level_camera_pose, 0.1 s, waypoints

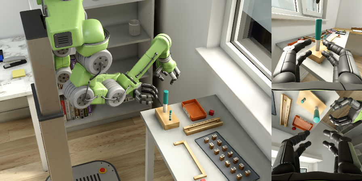R 157 1142 1566, 19 94 28, -82 0 57, 35, tips 18 -26 147, 18 25 147, -18 25 147, -18 -25 147. L 83 1289 1600, 81 0 -59, -59 0 -81, 29, tips 18 23 147, 18 -22 147, -18 -22 147, -18 22 147. Base. Camera 1382, 0 61 79, 100 1 0
R539785642519594528418500557035t500500500i500500500m500500500r500500500 L521822650581500441441500419029t500500500i500500500m500500500r500500500 B500500500

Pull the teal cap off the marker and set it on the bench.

R539787641519594528418500557035t500501499 L523823648581500442442499419030i500499500m500499500r500501500
